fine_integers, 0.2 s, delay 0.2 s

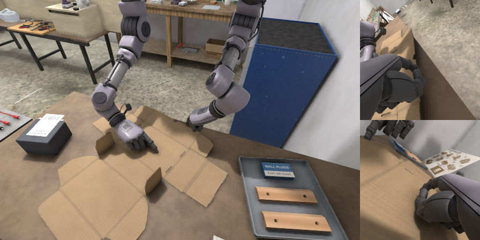R 321 -27 -16, 9 39 -92, 22 89 40, 0, tips 32 79 93, 26 110 121, 5 40 64, -11 37 59, -27 36 54. L 171 149 34, -2 5 -100, -4 100 5, 0, tips 32 -78 95, 26 -108 122, 5 -40 64, -11 -38 59, -27 -36 54. Base. Camera 660 284 561, -66 -31 -69, -43 90 1
32081,-2747,-1617,3626,30164,6312,0,3222,7878,9274,2645,11009,12127,500,3987,6383,-1121,3726,5863,-2677,3580,5412,17134,14862,3364,688,-31243,-835,0,3226,-7783,9459,2621,-10782,12225,500,-4032,6406,-1122,-3754,5908,-2678,-3585,5407,0,0,0

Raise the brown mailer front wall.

31470,-3352,-3014,3511,30268,5575,0,3225,7187,10032,2349,7945,12616,500,3964,6424,-1119,3728,5855,-2670,3584,5405,20374,14153,6772,1175,-31374,-769,0,3221,-7796,9441,2672,-11242,12058,500,-3955,6417,-1067,-3682,5954,-2671,-3589,5400,6,-5,-2
